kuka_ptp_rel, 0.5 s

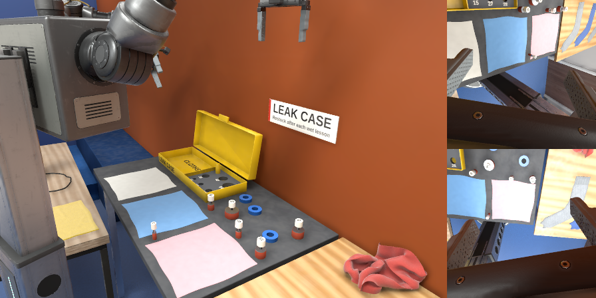R joints -13 144 24 97 -81 51 122, 431 -446 1425, 3 0 -100, -2 -100 0, 110. L joints 117 40 -117 95 -44 48 131, 536 178 1256, -16 -63 -76, -47 -63 62, 110. Torso joints 890. Base. Camera -350 -877 1427, 74 59 -34, 63 -78 1

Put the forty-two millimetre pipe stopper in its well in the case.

R: PTP_REL {A1 10.65, A2 -13.22, A3 -18.27, A4 0.89, A5 6.63, A6 -11.75, A7 -7.12}
L: PTP_REL {A1 -0.06, A2 0.04, A3 -0.10, A4 -0.16, A5 0.01, A6 0.10, A7 -0.20}
